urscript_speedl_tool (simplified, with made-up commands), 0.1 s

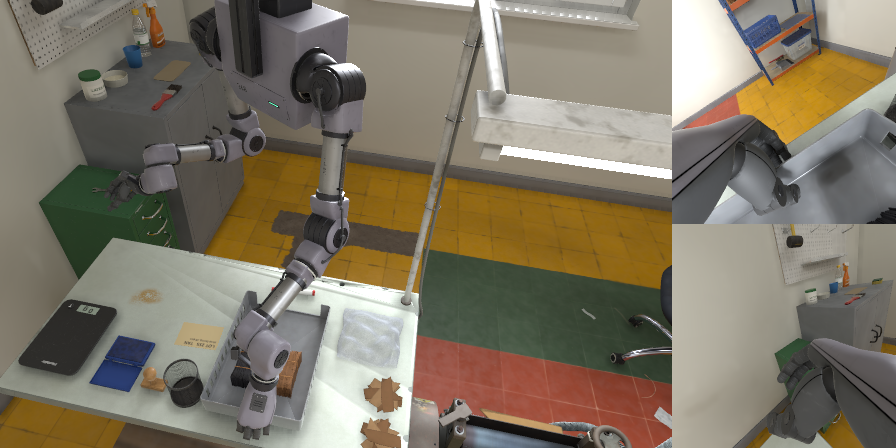R -628 905 1038, -69 66 -28, -38 0 93, 40, tips 15 20 124, 23 74 125, 5 74 125, -13 75 122, -34 75 109. L -156 1106 492, -7 97 23, 23 -21 95, 29, tips 15 -25 124, 22 -69 125, 5 -69 125, -13 -69 122, -33 -70 109. Base. Camera 1890, 3 68 73, 100 -5 0

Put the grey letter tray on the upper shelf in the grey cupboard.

right: speedl(in_tool([0.000, 0.000, 0.000, 0.00, 0.00, 0.00]), a=5)
right: rq_move(151)
right: set_thumb([0.000, 0.000, 0.000])
right: set_index([0.000, 0.000, 0.000])
right: set_middle([0.000, 0.000, 0.000])
right: set_ring([0.000, 0.000, 0.000])
right: set_little([0.000, 0.000, 0.000])
left: speedl(in_tool([-0.004, -0.003, 0.027, 0.00, 0.00, 0.00]), a=5)
left: rq_move(178)
left: set_thumb([0.000, 0.000, 0.000])
left: set_index([0.000, 0.000, 0.000])
left: set_middle([0.000, 0.000, 0.000])
left: set_ring([0.000, 0.000, 0.000])
left: set_little([0.000, 0.000, 0.000])
set_base([0.000, 0.000, 0.00])
